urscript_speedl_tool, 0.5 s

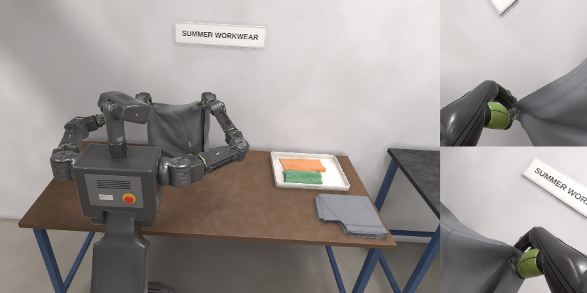R -59 755 1686, -18 74 65, -20 -68 71, 0, tips 15 46 120, 16 61 125, 3 58 124, -13 54 121, -28 56 109. L -372 781 1707, 5 75 66, -4 67 -75, 0, tips 20 -50 120, 22 -60 127, 4 -50 123, -12 -50 121, -27 -52 110. Base. Camera 1154, 2 52 85, 100 -5 0

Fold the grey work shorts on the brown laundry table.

speedl(in_tool([0.024, -0.010, 0.014, 0.03, -0.03, 0.04]), a=5) # right
rq_move(255) # right
set_thumb([0.000, 0.000, 0.000]) # right
set_index([0.000, 0.000, 0.000]) # right
set_middle([0.000, 0.000, 0.000]) # right
set_ring([0.000, 0.000, 0.000]) # right
set_little([0.000, 0.000, 0.000]) # right
speedl(in_tool([-0.025, 0.016, 0.008, -0.02, 0.00, 0.00]), a=5) # left
rq_move(255) # left
set_thumb([0.000, 0.000, 0.000]) # left
set_index([0.000, 0.000, 0.000]) # left
set_middle([0.000, 0.000, 0.000]) # left
set_ring([0.000, 0.000, 0.000]) # left
set_little([0.000, 0.000, 0.000]) # left
set_base([0.000, 0.000, 0.000])
